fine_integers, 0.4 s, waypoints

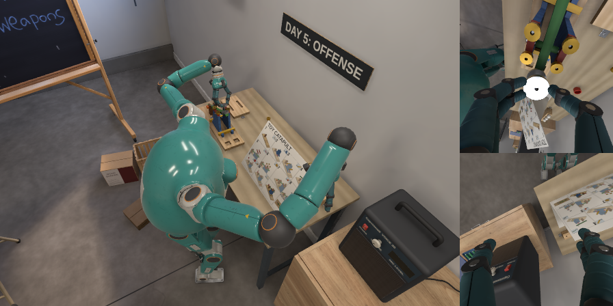R 453 -239 430, 0 0 -100, 0 100 0, 126, tips 0 -75 146, 12 74 147, -12 74 147. L 176 500 232, 14 -39 -91, 82 56 -11, 33, tips 0 27 145, 12 -23 147, -12 -23 146. Base. Camera 104 -734 1204, 6 66 -75, 100 -9 -1
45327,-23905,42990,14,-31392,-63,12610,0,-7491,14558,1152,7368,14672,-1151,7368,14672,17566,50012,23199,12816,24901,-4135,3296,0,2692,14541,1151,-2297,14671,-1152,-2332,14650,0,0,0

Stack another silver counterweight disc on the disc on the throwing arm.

45325,-23925,42938,-8,-31405,-12,12610,0,-7487,14560,1151,7360,14675,-1151,7360,14675,17665,49641,22254,12661,24900,-4213,1828,0,1269,14151,1151,-1138,14357,-1151,-1349,14382,-15,2,3
